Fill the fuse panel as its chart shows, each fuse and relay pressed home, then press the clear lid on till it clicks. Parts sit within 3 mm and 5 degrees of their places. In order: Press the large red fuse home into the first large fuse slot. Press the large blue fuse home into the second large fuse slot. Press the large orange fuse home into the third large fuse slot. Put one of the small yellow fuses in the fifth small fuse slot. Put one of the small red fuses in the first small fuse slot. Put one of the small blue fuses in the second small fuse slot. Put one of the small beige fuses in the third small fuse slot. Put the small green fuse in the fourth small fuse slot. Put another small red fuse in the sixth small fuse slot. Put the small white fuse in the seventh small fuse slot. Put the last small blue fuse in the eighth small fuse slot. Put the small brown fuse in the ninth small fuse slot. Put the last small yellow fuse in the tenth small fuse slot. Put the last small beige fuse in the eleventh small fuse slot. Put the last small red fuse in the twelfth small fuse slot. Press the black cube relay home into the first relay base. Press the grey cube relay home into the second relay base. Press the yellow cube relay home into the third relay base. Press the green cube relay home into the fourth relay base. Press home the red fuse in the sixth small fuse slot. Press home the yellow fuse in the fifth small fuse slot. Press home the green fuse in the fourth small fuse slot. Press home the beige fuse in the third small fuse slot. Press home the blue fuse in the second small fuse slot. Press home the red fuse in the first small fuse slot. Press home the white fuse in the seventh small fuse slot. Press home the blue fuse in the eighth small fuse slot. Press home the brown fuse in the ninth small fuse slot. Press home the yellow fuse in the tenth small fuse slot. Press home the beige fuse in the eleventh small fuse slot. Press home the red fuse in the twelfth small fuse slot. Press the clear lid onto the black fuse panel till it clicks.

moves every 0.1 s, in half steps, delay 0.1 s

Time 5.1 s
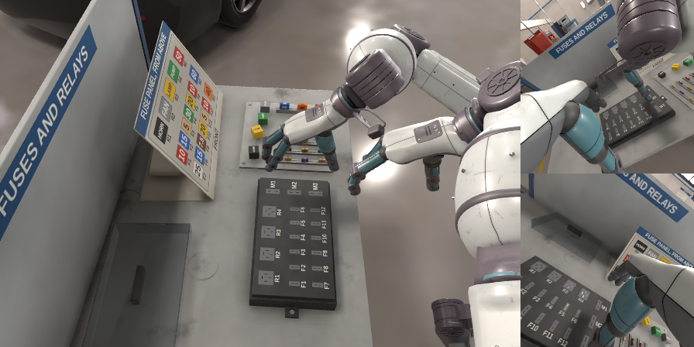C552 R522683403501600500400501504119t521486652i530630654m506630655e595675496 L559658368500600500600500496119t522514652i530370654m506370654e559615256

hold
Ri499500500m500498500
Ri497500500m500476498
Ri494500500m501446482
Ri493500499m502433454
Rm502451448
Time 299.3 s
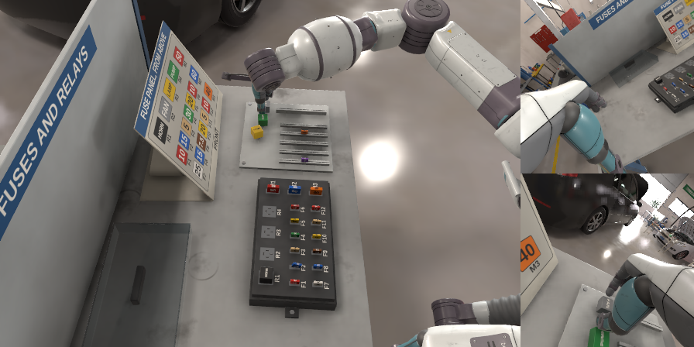C552 R503719493501600504521496598023t522528653i522589655m508554593e604657500 L556658286500600500600500496119t522514652i530370654m506370654e609651183

hold
hold
hold
Rt500504500i500497500
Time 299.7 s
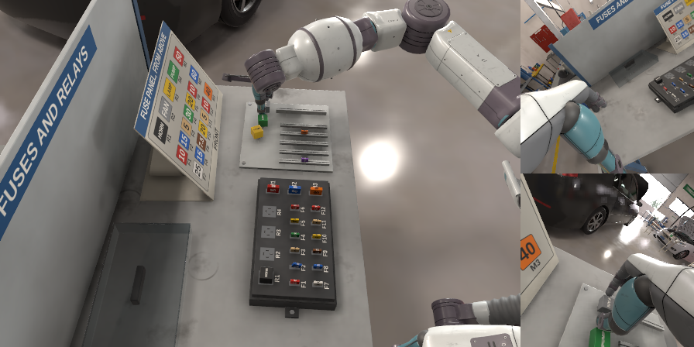C552 R503719492501600504521496598023t522528653i522589655m508554593e604657500 L556658286500600500600500496119t522514652i530370654m506370654e610651183

Rt500505500i500495500
Rt500505500
Rt500505500i501495500
Rt500504500i501495500
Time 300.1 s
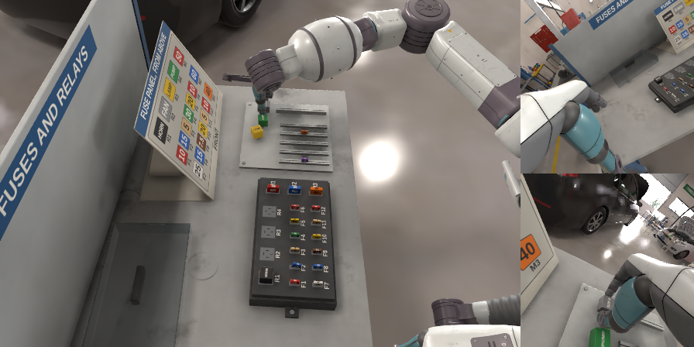C552 R503719492501600504521496598015t522534653i523584655m508554593e604657500 L556658286500600500600500496119t522514652i530370654m506370654e610651183

Rt500504500i501495500
Rt500501500i499500500
Rt500505499i500495499m500500499
Rt500511497i501489497m500500496
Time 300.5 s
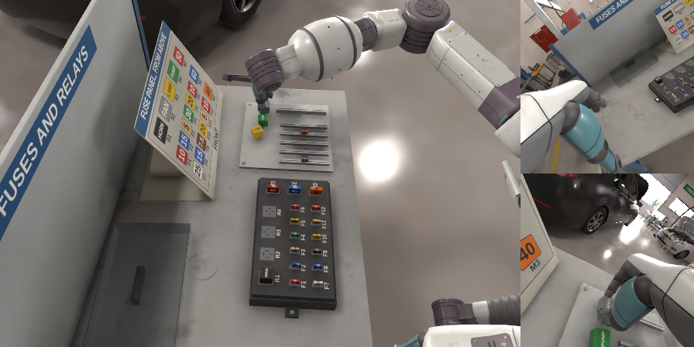C552 R503719492501600504521496598012t522535654i523582655m508554593e604657500 L556658286500600500600500496119t522514652i530370654m506370654e610651183

Rt501515496i503485496
R500492500i502486496m500500496
R500476500t501515496i502485496m500500496
R500454500m500500496
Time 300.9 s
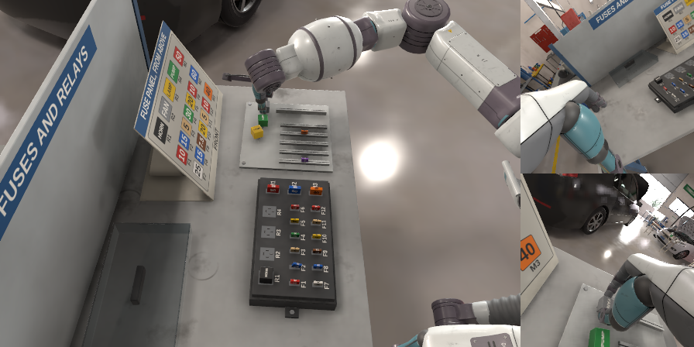C552 R503717492501600504521496598010t522537653i523580655m508554588e604657500 L556658286500600500600500496119t522514652i530370654m506370654e610651183

R500436500m500500496
R500424490500494500500m500500496e505470497
R501422473500482498500
R502436447500462498500m500500496
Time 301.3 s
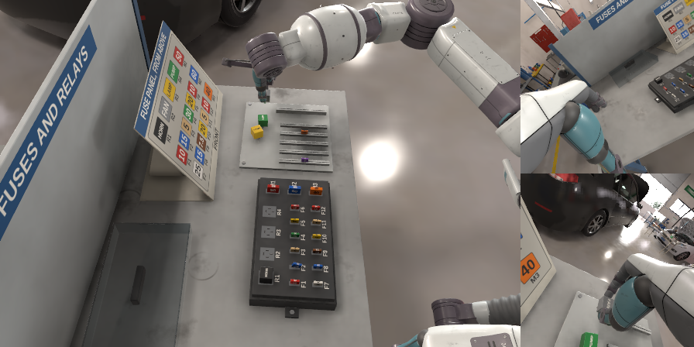C552 R503703490500600504516496599010t522537653i523580655m509554583e605652500 L556658286500600500600500496119t522514652i530370654m506370654e609651183

R502464420500444498500
R501488404500432500500e527496513
R502498398500426500500m500501498e527498513
R502500396500424500500e525504513
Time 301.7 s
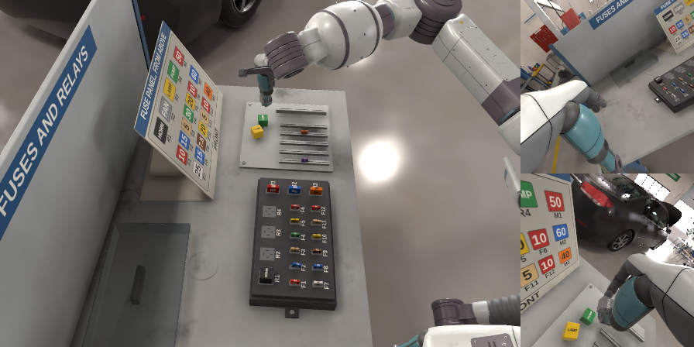C552 R503698475500600505479495598010t522537653i523580655m509554580e608650501 L556658286500600500600500496119t522514652i530370654m506370654e610651183

R503500393498424500500e525506513
R503502393496424499500e519518513
R504502395496424499500e512526510
R502502396498424500500e513526512
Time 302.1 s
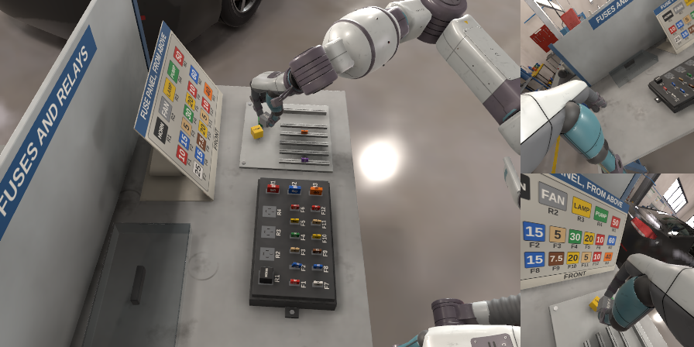C552 R503698451498600504428496569010t522537653i523580655m509555579e613653504 L556658286500600500600500496119t522514652i530370654m506370654e609651183

R502502396498426500500e507514507
R502500396496426501500e505506503
R502502396496424499500e500502500
R502500396496424501500
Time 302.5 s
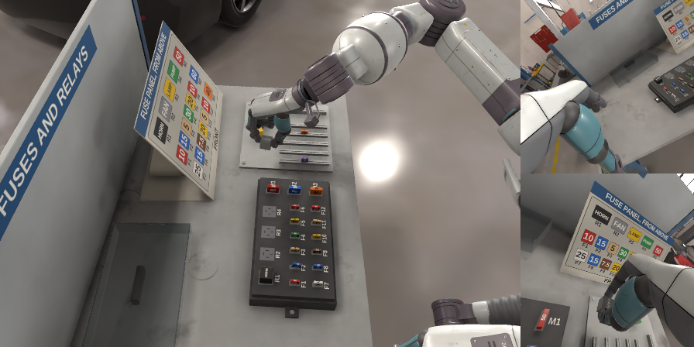C552 R503698431496600503403496524010t522537653i523580655m509555579e613654504 L556658286500600500600500496119t522514652i530370654m506370654e609651183

R502502396496424501500
R500502396496424499500
R500502396496424499500e468500484
R500500396496424499500e459498478
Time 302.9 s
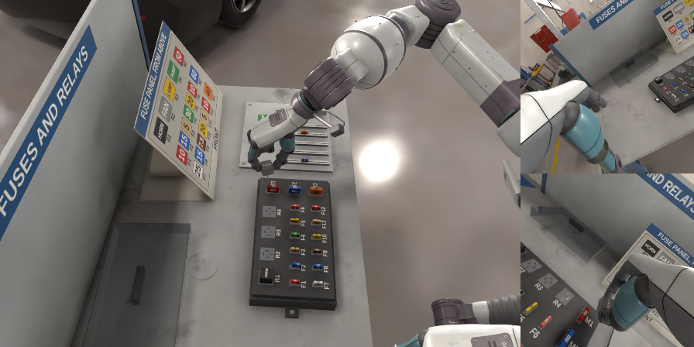C552 R503698412496600501402496479010t522537653i523580655m509555579e610655503 L556658286500600500600500496119t522514652i530370654m506370654e609651183

R500500396496426499500e449500471
R500502396498426498500e440502465
R499502394498424498500e430506457
R500502396498426498500e422512448
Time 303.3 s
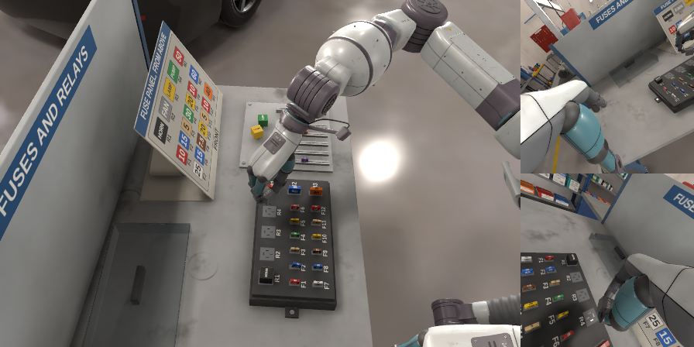C552 R503698389497600498431497428010t522537653i523580655m509555579e596654495 L556658286500600500600500496119t522514652i530370654m506370654e609651183

R499502402498430498500e422516444
R499504413498438498500e426520443
R498508427498448498500e434520446
R499522445498462498500e451522459
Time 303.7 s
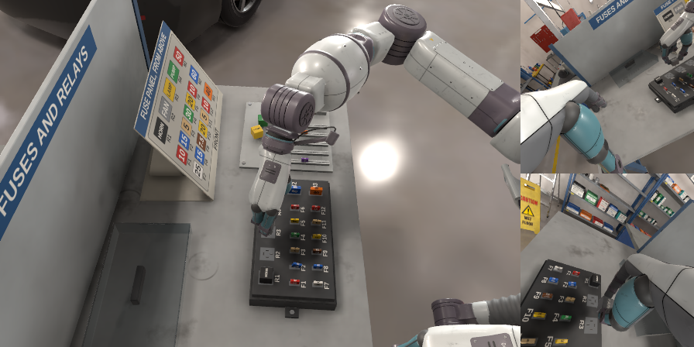C552 R503698373498600497464496407010t522537653i523580655m509555579e584656486 L556658286500600500600500496119t522514652i530370654m506370654e609651183

R501536465498476498500e468526474
R502544481500486498500e483522487
R501538494
R500524498
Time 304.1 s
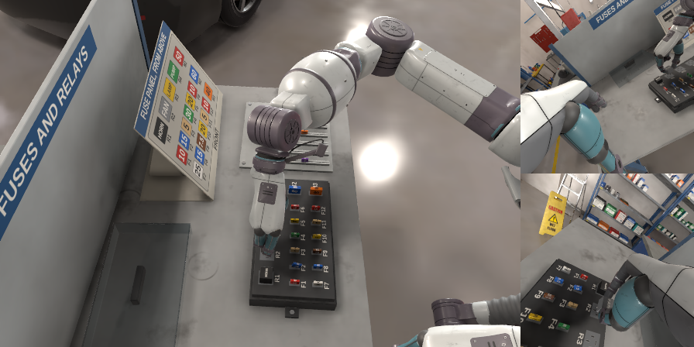C552 R503706366499600496480496402010t522537653i523580655m509555579e577661480 L556658286500600500600500496119t522514652i530370654m506370654e610651183

hold
hold
hold
hold
R500506500
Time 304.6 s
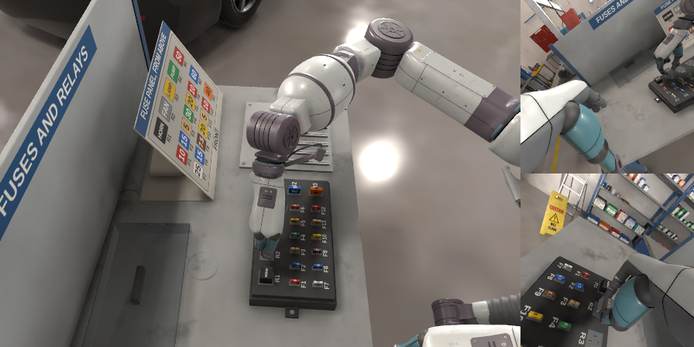C552 R503707366499600496480496402010t522537653i523580655m509555579e577662480 L556658286500600500600500496119t522514652i530370654m506370654e610651183

R500514500
R500518500
R500516500
hold
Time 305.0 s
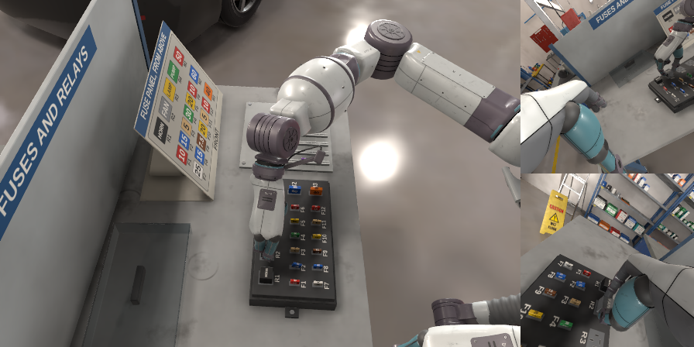C552 R503709366499600496480496402010t522537653i523580655m509555579e576663480 L556658286500600500600500496119t522514652i530370654m506370654e610651183

hold
hold
R500514500t501517495i503482495
R500520500t502523492i504476492
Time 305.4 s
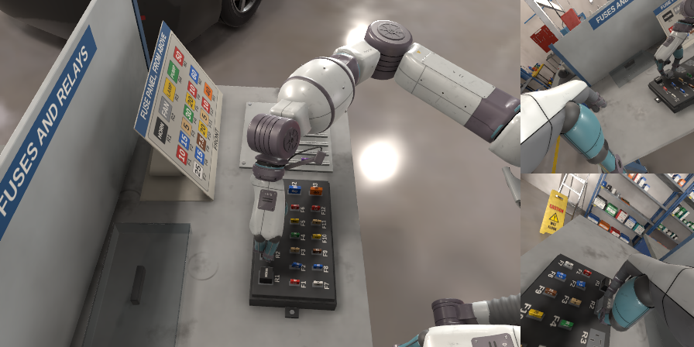C552 R503710366499600496480496402010t522537653i523580655m509555579e577664480 L556658286500600500600500496119t522514652i530370654m506370654e610651183

R500524500t502524492i504475491
R500528500t502524492
R498532500
R498534500
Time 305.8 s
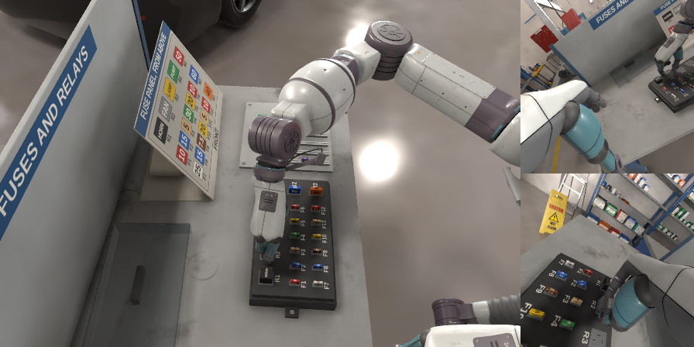C552 R504711366499600496480496402009t521538653i523580654m509555579e577665480 L557658286500600500600500496119t522514652i530370654m506370654e610651183

R498528500
hold
hold
hold
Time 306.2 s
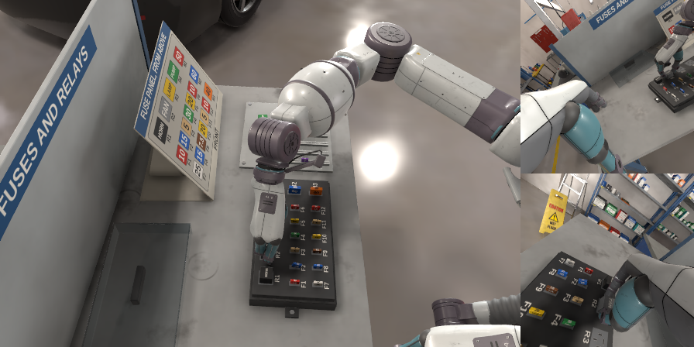C552 R503712366499600496480495402009t520538652i523579654m509555579e577665480 L557658286500600500600500496119t522514652i530370654m506370654e610651183

R500518500t503519495i503482495
R500512500t501506499i501494499
R498508500t500499500i500501500e500496500
R498500500e500494500
R500484500t500499500e500488498
R500466502i500500499e502484500
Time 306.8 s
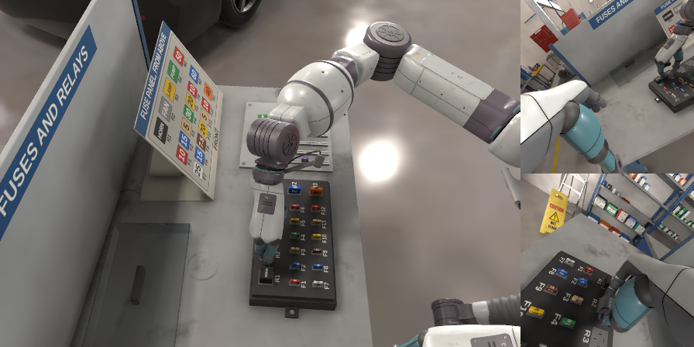C552 R503712366499600496480496402013t520536653i523582655m509555579e576665480 L556658286500600500600500496119t522514652i530370654m506370654e609651183

R500456510500502500500t500497500i499502500e507482505
R498458523500506500500t501493500i499506500m500499504e517482515
R496468542500512500500m500498508
R495480558500518500500t501495500m500498509
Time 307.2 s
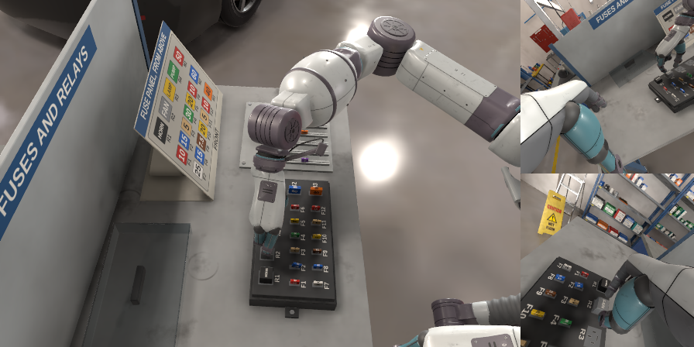C552 R503704369499600496477496403019t521531653i522586654m509555581e578661481 L556658286500600500600500496119t522514652i530370654m506370654e609651183

R493494579500524500500m500500508
R492498591500528500500m500501506e559496549
R492500604500530500500m500500503e568498554
R491498610500532500500m500501503e572500553
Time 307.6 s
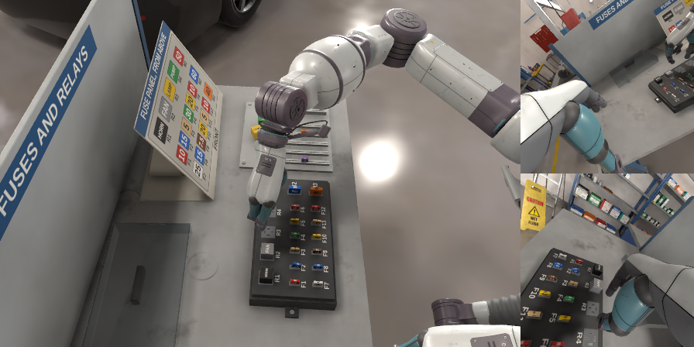C552 R502703385499600496461496408022t521528653i522588654m509554591e587661489 L556658286500600500600500496119t522514652i530370654m506370654e610651183

R492502614500534500500e571508549
R490500614500534500500e572502545
R492500614500534500500
R490498612500534500500
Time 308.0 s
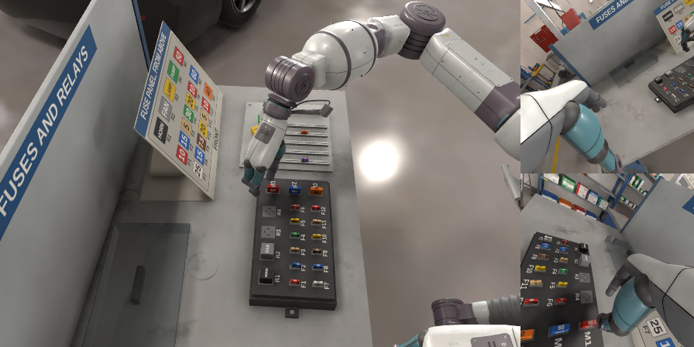C552 R500703408498600496441495420023t521528653i522588654m509555593e601661499 L556658286500600500600500496119t522514652i530370654m506370654e610651183

R490500612502534500500
R490502612502534502500e558506527
R492500614502534502500e556506526
R492500614502534500500e553506522
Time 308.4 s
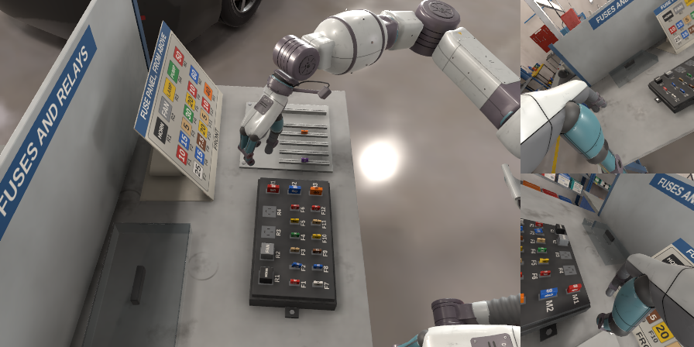C552 R499703430497600497423495436023t521528653i522588654m509555593e614663506 L556658286500600500600500496119t522514652i530370654m506370654e610651183

R490498614500534500500e549506519
R489500610500534502500e544504516
R490500606502532502500
R493500597502530500500
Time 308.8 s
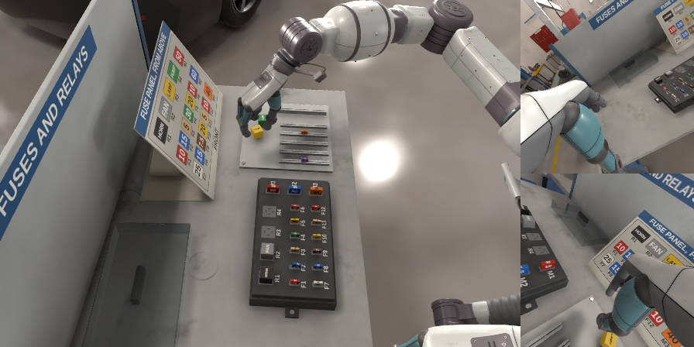C552 R497703453496600497410495456023t521528653i522588654m509555593e624664510 L556658286500600500600500496119t522514652i530370654m506370654e609651183

R494504581502524500500
R494510564502520500500
R496520544502514500500
R497524527
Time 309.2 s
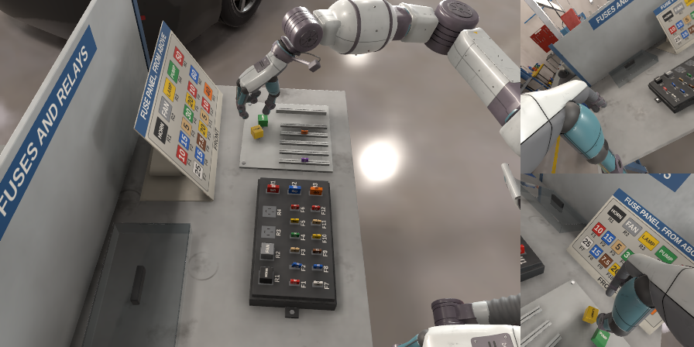C552 R496704469496600498404496471023t521528653i522588654m509555593e629666511 L556658286500600500600500496119t522514652i530370654m506370654e609651183

R498518513502504502500
hold
hold
R500500500500500500500
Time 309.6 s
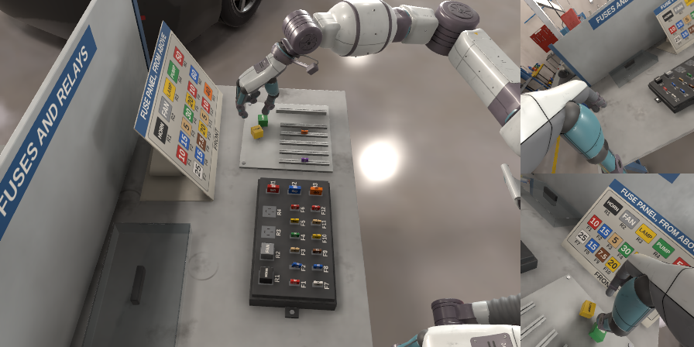C552 R496707471496600499404496474023t521528653i522588654m509555593e630667512 L556658286500600500600500496119t522514652i530370654m506370654e609651183

hold
R503510493
R509522482
R513536475
R513546475e507504505
